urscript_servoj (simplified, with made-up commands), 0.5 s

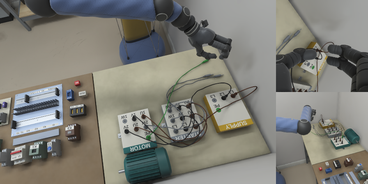R joints 80 30 -92 102 -32 -24 103, 883 140 206, 51 60 -62, 49 39 78, 22, tips 0 -23 159, 15 21 160, -15 22 160. Torso joints 810. Camera 1202 -289 846, -40 4 -92, 31 95 -9
servoj([1.3960, 0.5190, -1.6102, 1.7760, -0.5625, -0.4134, 1.7946])
rq_move(218)
set_thumb([0.000, -0.023, 0.159])
set_index([0.015, 0.021, 0.160])
set_middle([-0.015, 0.022, 0.160])
set_torso([0.810])

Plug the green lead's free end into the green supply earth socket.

servoj([1.6445, 0.3490, -1.8162, 1.6877, -0.8367, -0.1206, 1.1461])
rq_move(217)
set_index([0.015, 0.022, 0.161])
set_torso([0.808])
